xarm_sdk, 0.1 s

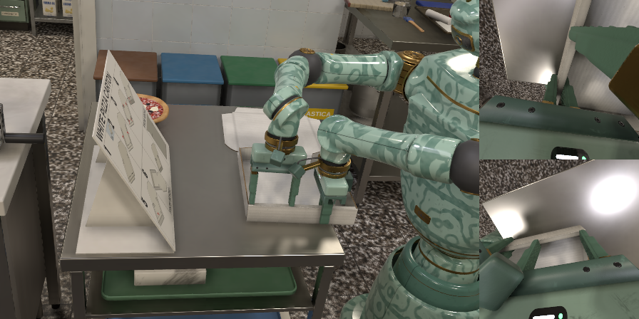R 605 -17 909, 6 12 -99, 95 -33 2, 77. L 490 26 870, -4 0 -100, -32 -95 1, 9. Base. Camera 1109 814 1578, -38 -77 -51, -92 39 10
right.set_servo_cartesian([604.7, -16.9, 908.9, 179.1, -7.3, 71.1])
right.set_gripper_position(592)
left.set_servo_cartesian([490.3, 25.6, 870.3, 179.5, 2.1, -18.6])
left.set_gripper_position(72)
base.move(0.0, 0.0, 0.0)

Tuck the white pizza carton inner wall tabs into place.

right.set_servo_cartesian([605.1, -16.8, 892.4, 178.7, -7.1, 71.2])
right.set_gripper_position(597)
left.set_servo_cartesian([489.8, 25.2, 861.8, 179.2, 2.3, -18.6])
left.set_gripper_position(59)
